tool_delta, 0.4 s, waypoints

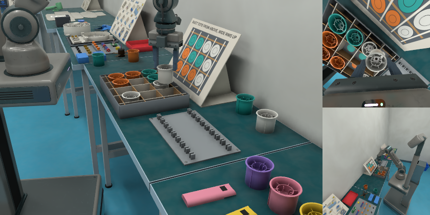R 14 342 1072, 0 100 1, 92 1 -40, 61. Base. Camera 1236, 0 43 90, 100 1 0

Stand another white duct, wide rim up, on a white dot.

R473523510499499501490 B500500500
